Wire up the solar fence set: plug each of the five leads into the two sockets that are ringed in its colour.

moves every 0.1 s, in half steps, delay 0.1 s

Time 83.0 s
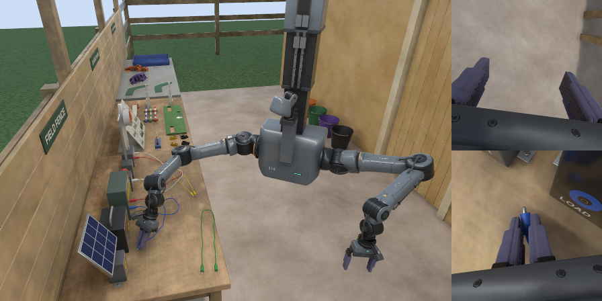C530 R400771512467584457420500561012e439714614 L636779481489599489401489503094e699680527

R505476517500514500500
R502488511
hold
hold
hold
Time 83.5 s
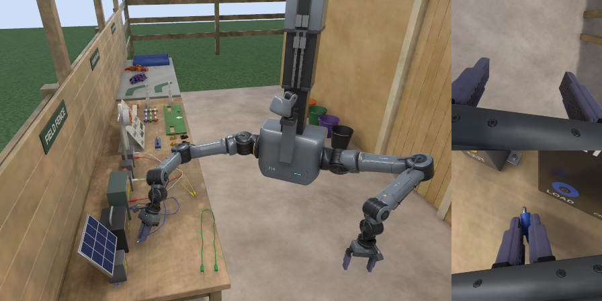C530 R400767515464584460426500567012e439713615 L636779481489599489401489503094e699680527

hold
R500500500
R502498502500504500500
R507496507498510500500
R509494510496516497500
R508494512496524497500
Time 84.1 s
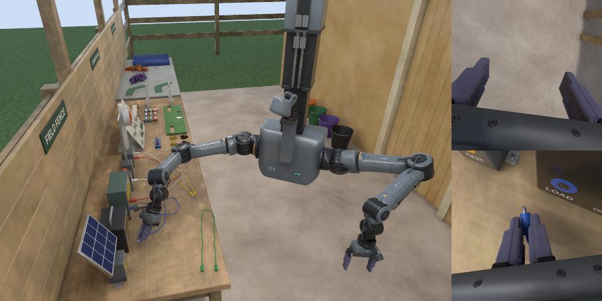C530 R402766517462584461431502572012e439713616 L636779481489599489401489503094e699680527

R506492511497528495500
R506492511495532495500
R500494512494534497500
R494498511494532497500
R490500509494532497500
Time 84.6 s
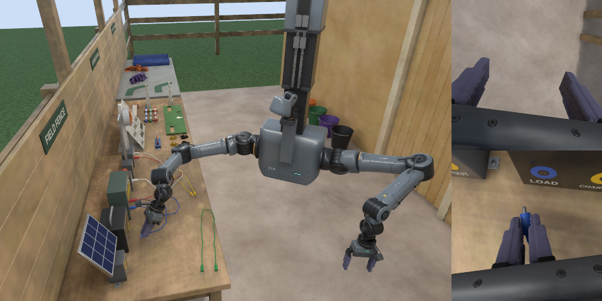C530 R402765520455584470455508589012e439713613 L636779481489599489401489503094e699680527

R487502506494534497500
R484504501494530497500e501488482
R480504501494526499500e500484486
R476506500496518499500
R472510497
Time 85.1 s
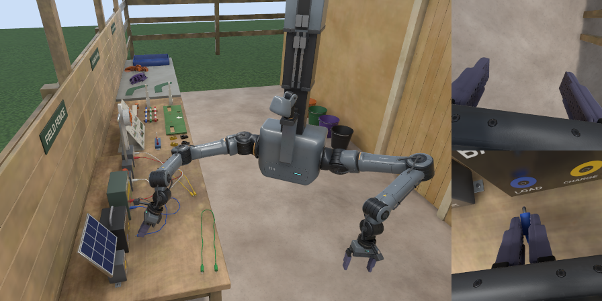C530 R397766521450584478480513597012e440712608 L636779481489599489401489503094e699680527

R478508498
R490502500
hold
R500500500
hold
R494500499
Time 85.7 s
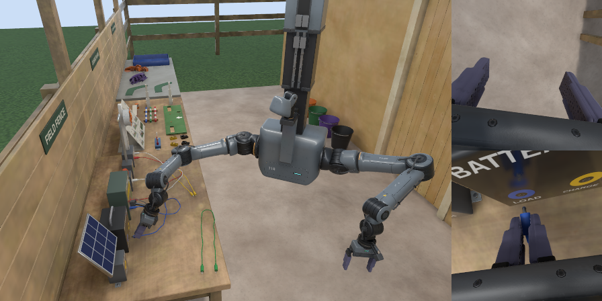C530 R394767520450584478480514597012e440712608 L636779481489599489401489503094e699680527

R485500495
R479500494
R476498496500500502500
R478496496499502504500
R478494498499502504500
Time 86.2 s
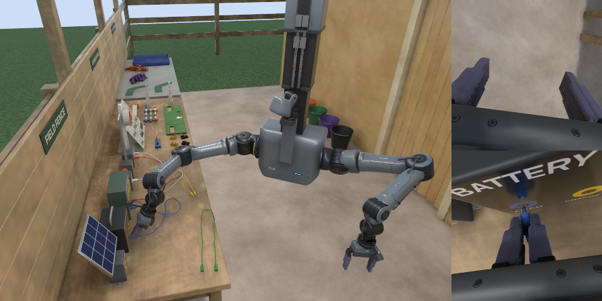C530 R389767519449583478480513597012e440712606 L636779481489599489401489503094e699680527

R474492500497502504500
R468490499497502506500
R465490500
R468490499
hold
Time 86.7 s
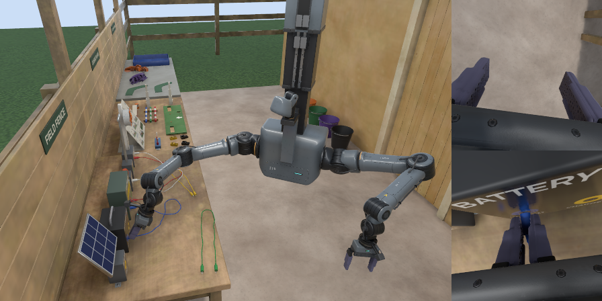C530 R388767519449583478480514597012e441711605 L637778481489599489401490503094e699680527

hold
R482494501499502506500
R490496500499502504500
R496500499500500500500
R502502500
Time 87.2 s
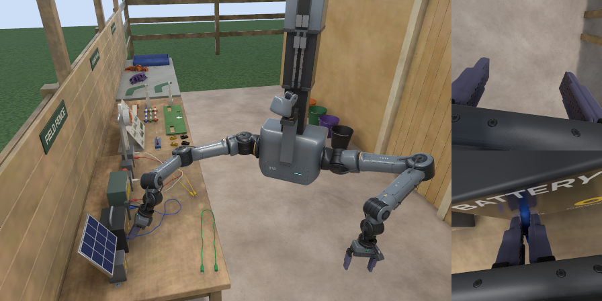C530 R388767519449583478480513597012e440712605 L636779481489599489401489503094e699680527

R504502501500500500500
hold
hold
R504502501500500498516
hold
hold
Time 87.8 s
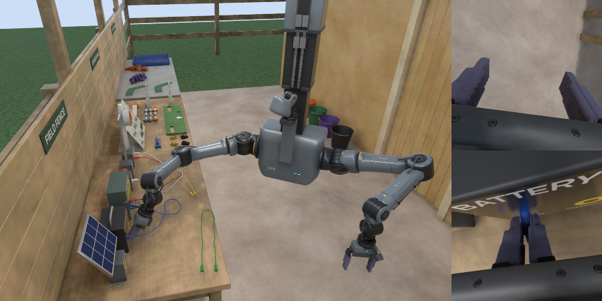C530 R388767519449583478480514597012e440712605 L636779481489599489401489503094e699680527

hold
hold
hold
R504492501
R516478503
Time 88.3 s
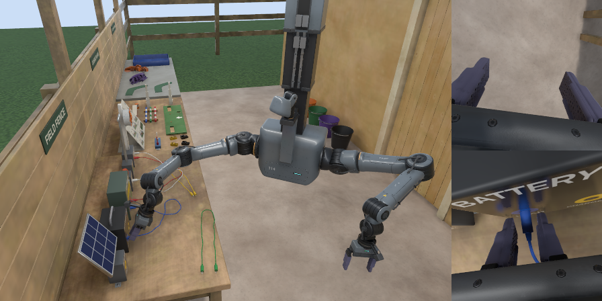C530 R389767519450584478480514597028e440712605 L636779481489599489401489503094e699680527

R529462507
R540448515500498500500e495476515
R547448532502492500503e487462540
R551458557502482500500e487462575
R551476573502474500500e487474599
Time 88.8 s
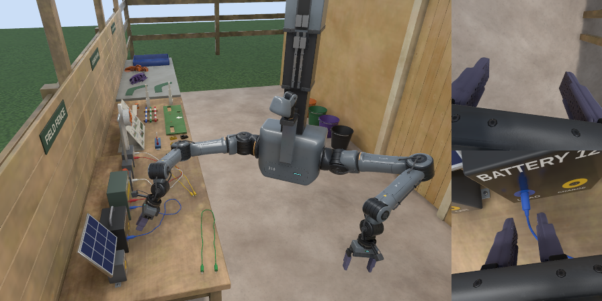C530 R400754526451583475473513595028e438704615 L636778481489599489401489503094e699680527

R542496574504468501500e497490605
R534504566504464501500e503496602
R528506561502464498500
R527504559502464500500
R527504559502464500500
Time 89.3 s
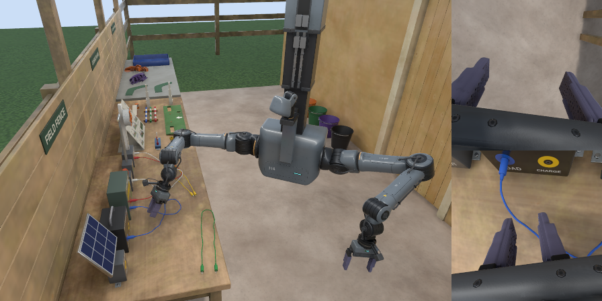C530 R409754545460583462444510582031e439703643 L636779481489599489401489503094e699680527

R527504557502464500500
R525502557502464502500
R525502557502464502500
R527504557502464500500
R527504557502464500500
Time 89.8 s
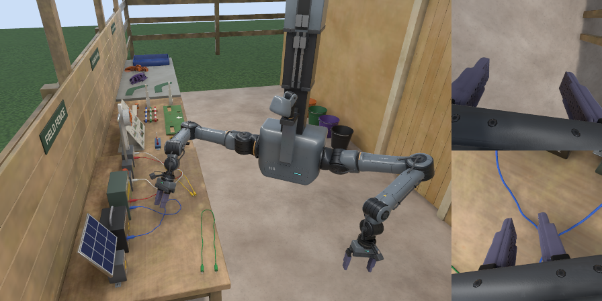C530 R416755561474584452419508558031e447702666 L636779481489599489401489503094e699680527

R525504557502464502500
R525502559500464502500
R527502559500464502500e545500558
R527504557502464502500e540500551
R525504557502464502500e539498545
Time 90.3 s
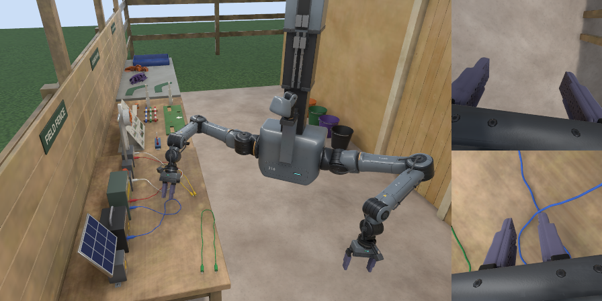C530 R424756577489584446404505527031e459701683 L636779481489599489401489503094e699680527

R523502557500464502500e538500537
R525504557500464502500e537498535
R527504557500464502500e536492528
R527506557500464502500
R525504557500464502500
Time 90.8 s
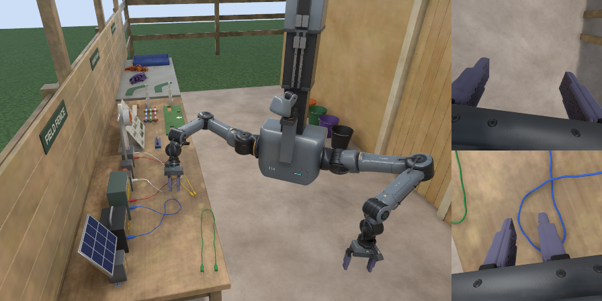C530 R430757593506583445400503493031e469699693 L636779481489599489401489503094e699680527

R525508557500464502500
R529512560500464502500
R532516564500464502500e527486519
R535522569500468502500
R538528573500474502500
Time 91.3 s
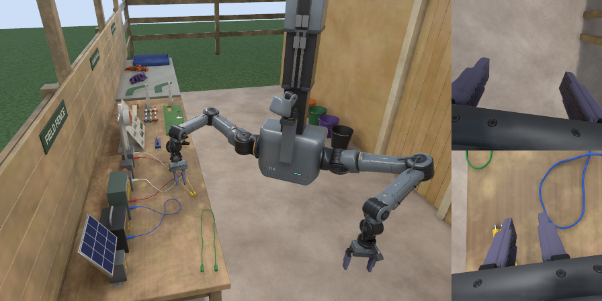C530 R439760611522583449408500460031e477695698 L636779481489599489401489503094e699680527

R534530566500482500500
R525524547500490500500
R514514525e517502507
R507506509
hold
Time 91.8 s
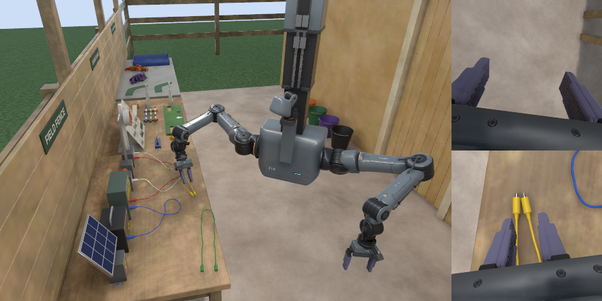C530 R444766622526583451412500452031e485693702 L636779481489599489401489503094e699680527

hold
hold
R495518495
R494538489
R494548489
R495550491
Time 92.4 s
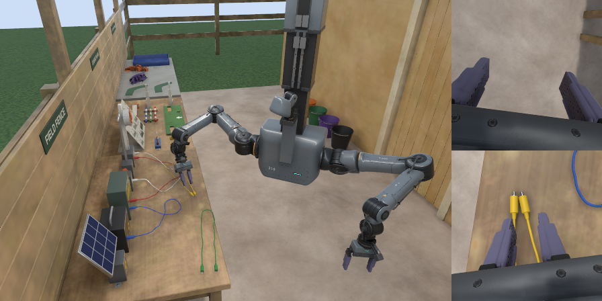C530 R443771621526583451412500452031e481694701 L636779481489599489401489503094e699680527

R497542495
R498528498
R500514502
hold
hold
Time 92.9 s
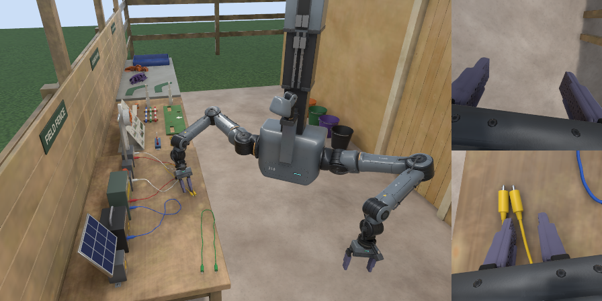C530 R443779620526583451412500452031e480696700 L636779481489599489401489503094e699680527

R500500500500500500469
hold
hold
hold
hold
hold
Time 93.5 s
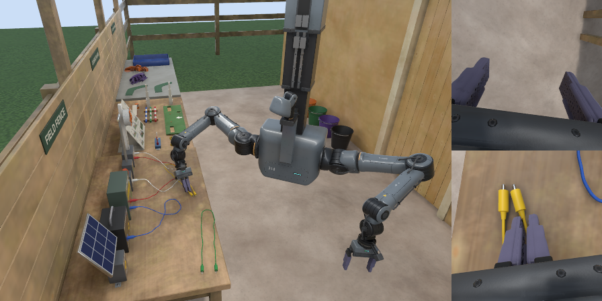C530 R443779620526583451412500452002e480696700 L636779481489599489401489503094e699680527

hold
hold
R493492493500506500500e502510502
R486486486500514500500
R481490481500522500500
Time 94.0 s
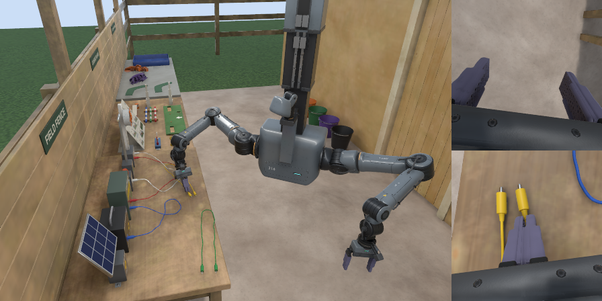C530 R441778618524583450410500457002e480697700 L636779481489599489401489503094e699680527

R479498478500528500500
R483506481500526500500
R490510488500518500528
R493508493500510500500
hold
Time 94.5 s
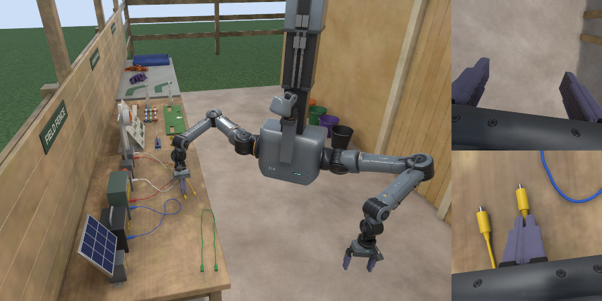C530 R438779614514583447403500475002e481700701 L636779481489599489401489503094e699680527

hold
hold
hold
hold
hold
R504498490500498500500
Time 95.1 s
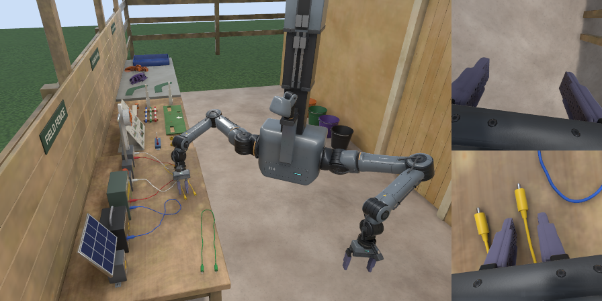C530 R437779614514583447403500475030e481700701 L636779481489599489401489503094e699680527

R508496479500496500500
R509498473500496500500
R507500473500496500500e483510491
R506502475e485510493
R505504483e491504494
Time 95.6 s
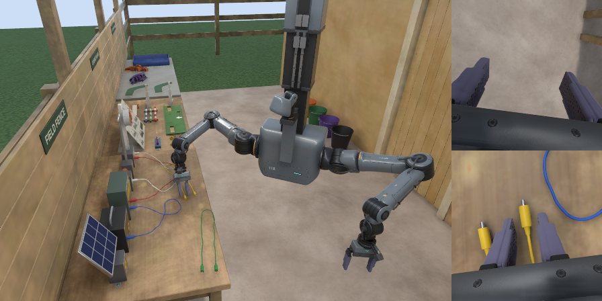C530 R439779607516583447404500472030e477702699 L636779481489599489401489503094e699679527

R505504493e498506500
Re500502500
R500500500
R498500500500500502470
hold
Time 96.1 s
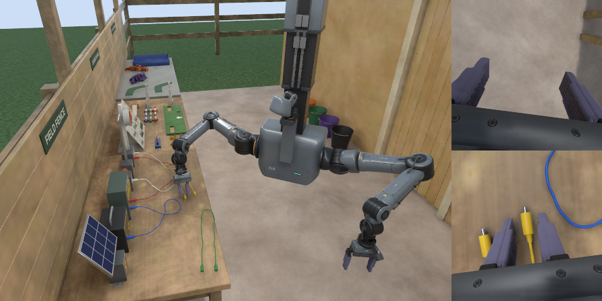C530 R440779606515583447404500472030e477702699 L636779481489599489401489503094e699680527

hold
hold
hold
hold
hold
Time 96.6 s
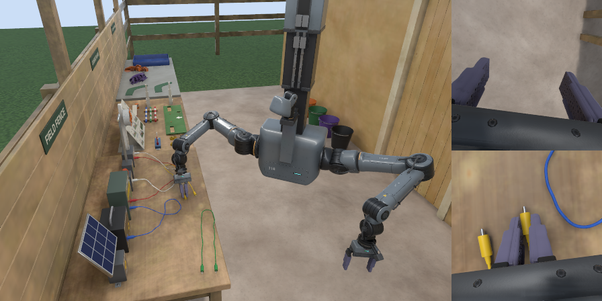C530 R440779606515583447404499472012e477702699 L636779481489599489401489503094e699680527

hold
R500496498
R500480498
R498466498500504498500
R495458495500514498500
R491458492500520500500
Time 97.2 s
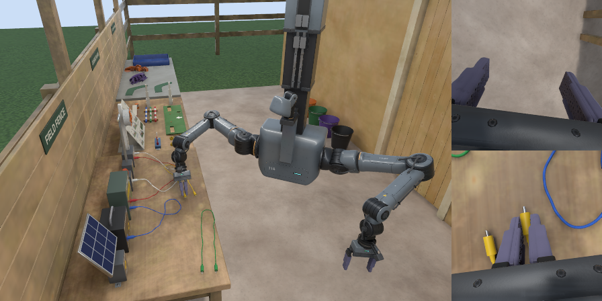C530 R439773606513583446403500477012e478701699 L636779481489599489401489503094e699680527

R489466492500520500500e511508508
R491476490498514500500e506510503
R495488493e502506502
R498496498500502500500
hold
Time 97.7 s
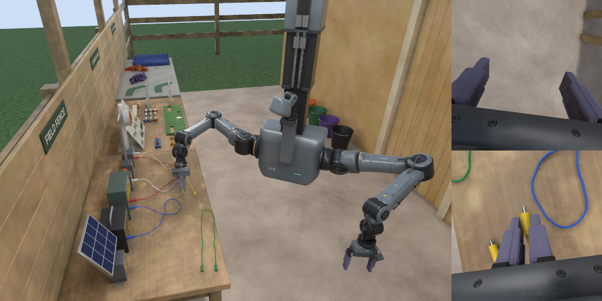C530 R438767604507583445401500487012e480702700 L636779481489599489401489503094e699681527

hold
R490488486500502500500
R478474472500506500500
R467462456500516500500
R460458447500528498500
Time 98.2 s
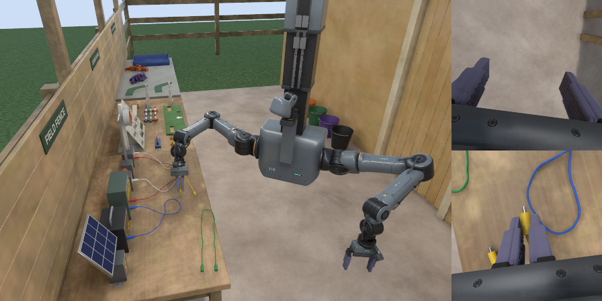C530 R433762598504583445400500494012e475702697 L636779481489599489401489503094e699680527

R464464447500534498500e460506473
R469474452500536498500e462510475
R471482455498538498500
R469486452498538498500
R469490452498536498500
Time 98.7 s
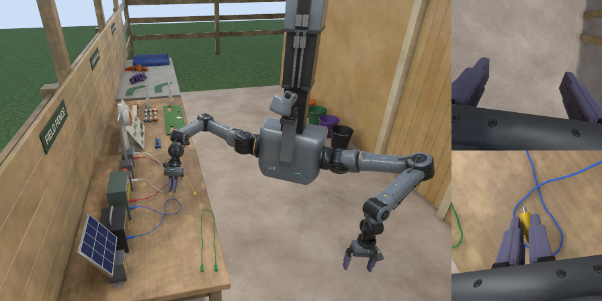C530 R424755584487583446404503528012e464703689 L636779481489599489401489503094e699679527

R469492452498536498500
R472498451500538498500
R472500451500538498500
R470500448498538500500
R472502451498538500500
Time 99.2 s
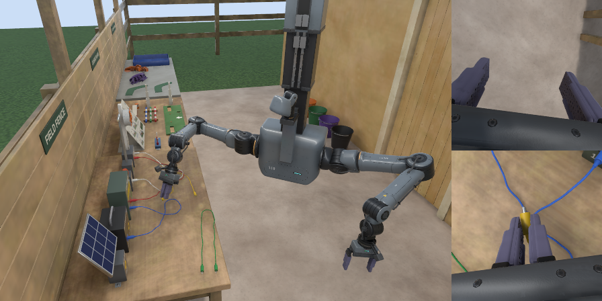C530 R416754570470583453420505560012e452701674 L636779481489599489401489503094e699679527

R472502451498538498500
R472504451498536498500
R472504451498536500500
R472504451498538500500
R469506452498538500500
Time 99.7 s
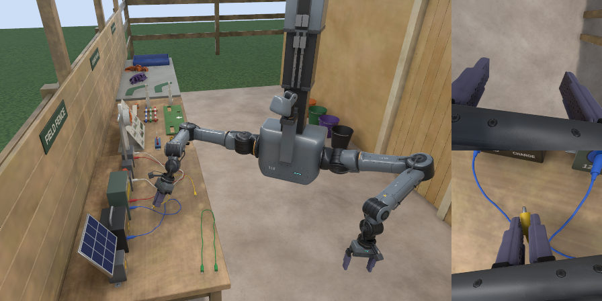C530 R409755557457583465446508584012e442702653 L636779481489599489401489503094e699679527

R467510452498538500500
R461516453498536500500
R455524454498534500500
R450534459498528500500
R447540465498518500500
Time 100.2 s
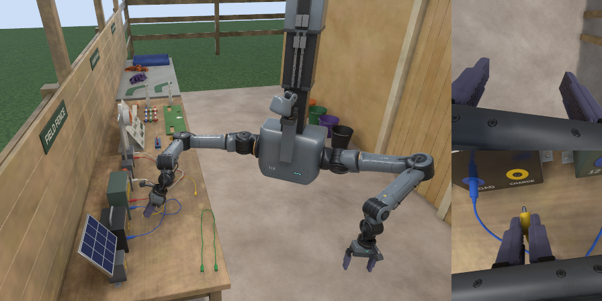C530 R397761544448583479476510597012e437705630 L636779481489599489401489503094e699679527

R456536474498508500500
R470526487500502502500
R485514495
hold
hold
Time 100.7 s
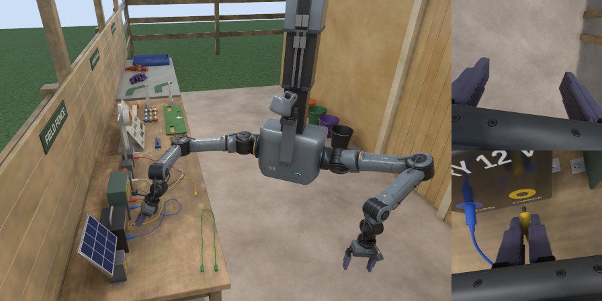C530 R390767540447583481480510597012e437707625 L636779481489599489401489503094e699679527

hold
R490500498
R478498496
R476496496
R478496496
R480496499499502504500
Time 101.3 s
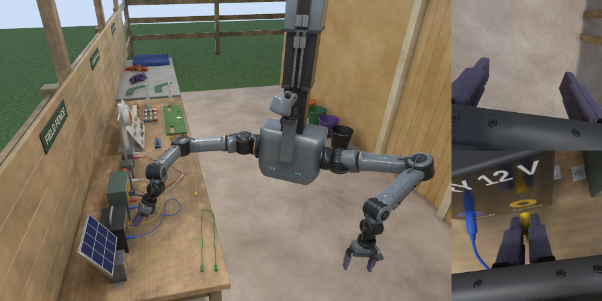C530 R386767539447583481480510597012e437707624 L636779481489599489401489503094e699679527

R478494500
R474490500497502506500
R468490499
hold
hold
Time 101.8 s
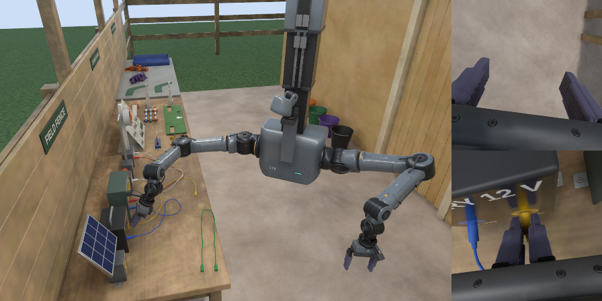C530 R384767538448583480480511597012e438707623 L637778481489599489401490503094e699679527

hold
R482492501499502504500
R490496500500502502500
R496498501
R502500500500500500500
R504502501
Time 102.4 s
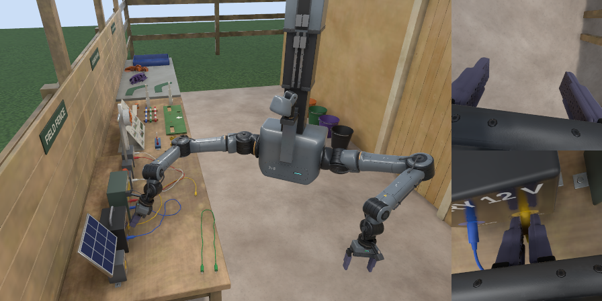C530 R384767538448583480480511597012e437707623 L636779481489599489401489503094e699679527

Re500494500
hold
hold
R504502501502500498516
hold
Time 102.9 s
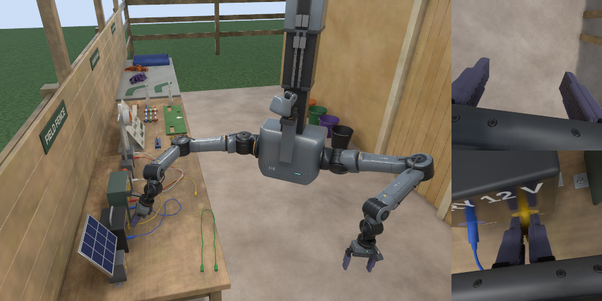C530 R384767538447583480480510597012e437707623 L636779481489599489401489503094e699679527

hold
hold
hold
hold
R500496500
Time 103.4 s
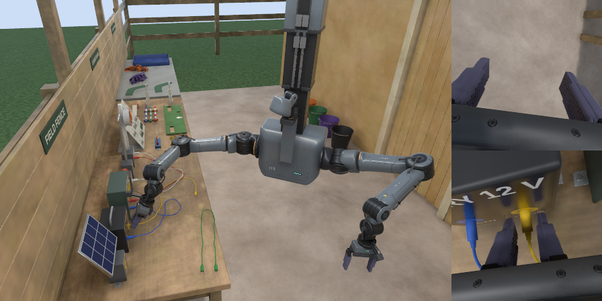C530 R385767538448583481480510598028e437707623 L636779481489599489401489503094e699679527

R510484502
R521470506
R535454512500498500500
R547446520500496500500
R557454538500486500500
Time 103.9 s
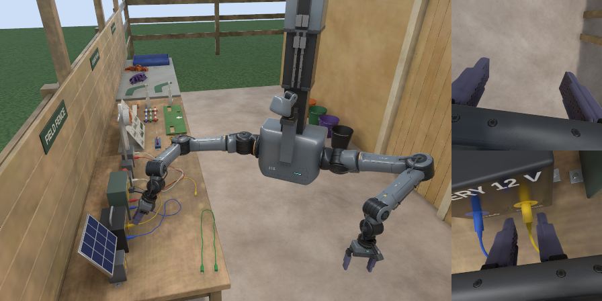C530 R390759540448583480479510597028e437704627 L636779481489599489401489503094e699679527

R561468557502476500500
R554486566502470500500
R545500560502466500500
R537504555502464500500
R536504553502462502500
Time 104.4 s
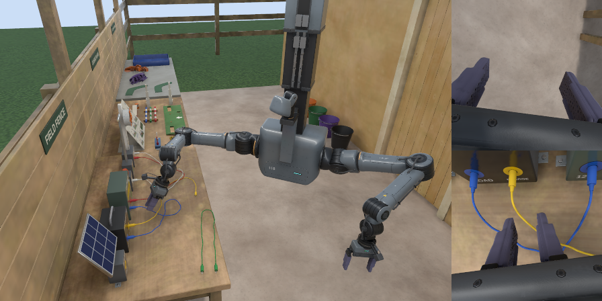C530 R404754556453583469455508589028e441703652 L636779481489599489401489503094e699680527

R534504552502462502500e535498591
R534504552502464500500e540502586
R534504550500464500500e545504583
R534504550500464502500
R534504550500464502500
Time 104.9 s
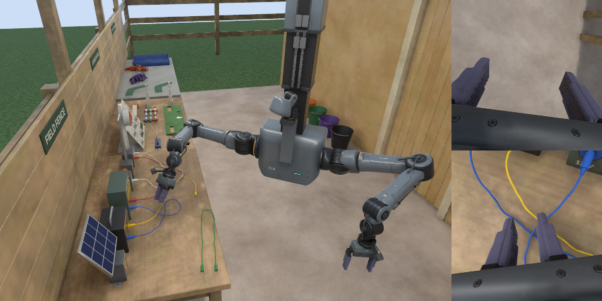C530 R414754570465582455427506568028e453702675 L636779481489599489401489503094e699680527

R534504552500464502500
R534502552500466502500
R534502550500466502500
R534504550500464502500e551506547
R534504550500464502500e548506540 Le500500500
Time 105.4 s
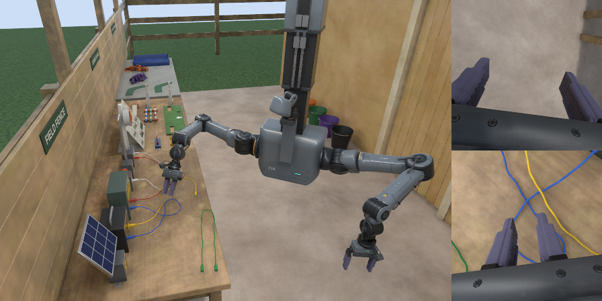C530 R423755585480581445408504540028e467703692 L636779481489599489401489503094e699679527

R534504550500464502500e549502533
R534506552502464502500e543498532
R534504552500464502500e542494527
R534506550500464502500e539492523
R535508548500464502500e533488520
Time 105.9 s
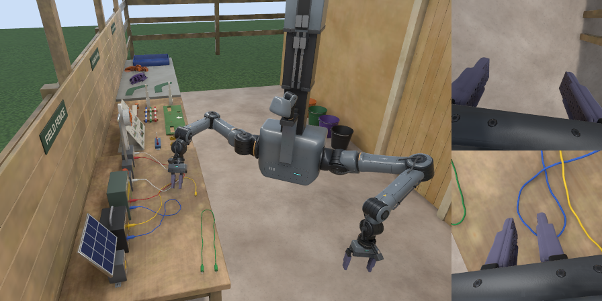C530 R433756599498581441400502506028e480702700 L636778481489599489401489503094e699680527

R534510550500464500500e528488517
R536512553498464500500e528484515
R539516557498466502500e534482516
R544524562500470502500e539480519
R548532563500476500500e542484515
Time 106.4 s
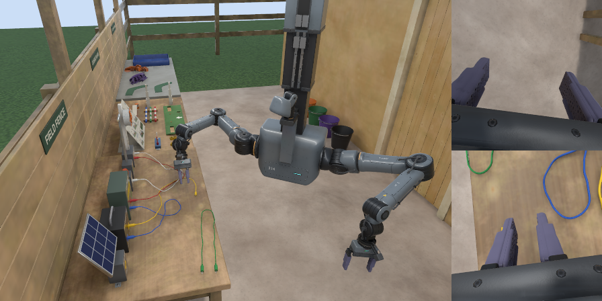C530 R443760614516580443404500473028e489698705 L636779481489599489401489503094e699680527

R540528551500484500500e538490514
R525520533
R512510514
hold
R500500500
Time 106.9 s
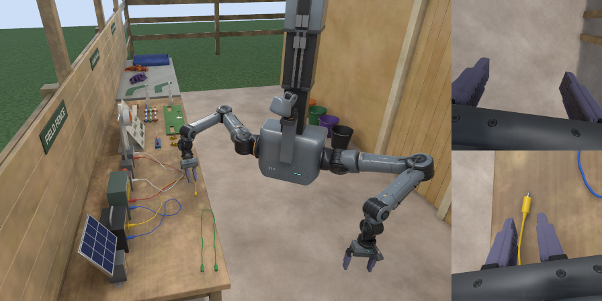C530 R451766624521580444407500464028e496696707 L636779481489599489401489503094e699680527

hold
R500502498
R504510488
R510520477500498500503
R515530468
R516540462500498500500
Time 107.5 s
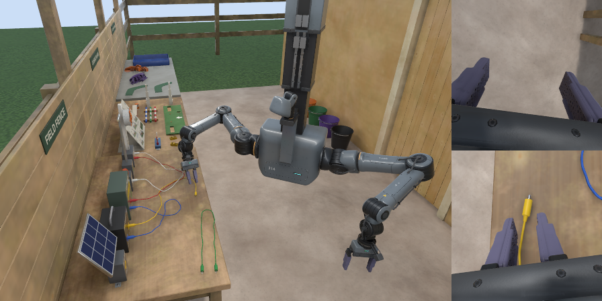C530 R452769621522580445407500463028e494698707 L636779481489599489401489503094e699680527

R515540468
R510534479
R504526488e490514496
R503520494e494512497
R502512498e500510500
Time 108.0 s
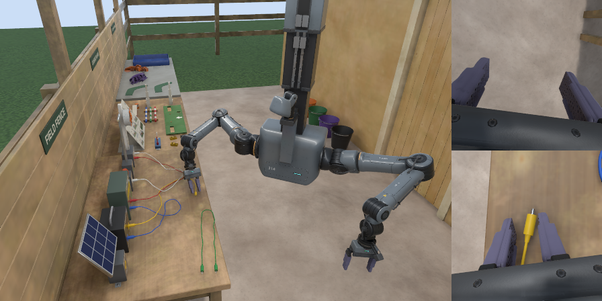C530 R455778614522580445407500462031e490702705 L636779481489599489401489503094e699679527

R500504500e500502500
hold
R498498500500500500469
R500500500
hold
